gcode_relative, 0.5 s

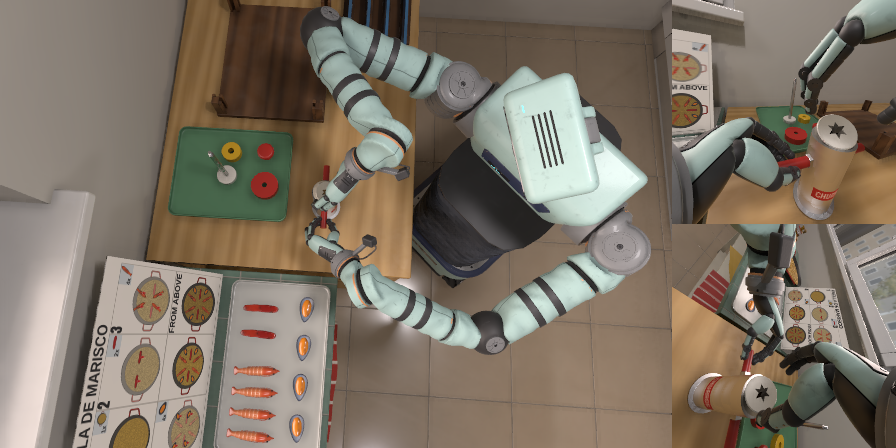R 485 -248 177, 6 -37 -93, 99 16 0, 60, tips 12 3 104, 20 76 105, 5 75 105. L 531 -221 101, -54 -57 -62, -70 71 -4, 9, tips 12 -27 104, 17 -48 105, 3 -49 105. Base. Camera 648 -43 1067, -14 -16 -98, -75 66 0

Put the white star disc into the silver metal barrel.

T1 G91 G1 X1.0 Y-7.3 Z-21.1 A-0.6 B0.0 C0.9 S58.1
T1 M100 (thumb) 0.0 1.1 0.0
T1 M100 (index) 0.0 -1.2 0.0
T1 M100 (middle) 0.0 -1.1 -0.1
T2 G91 G1 X0.0 Y0.0 Z0.0 A0.0 B0.0 C0.0 S0.0
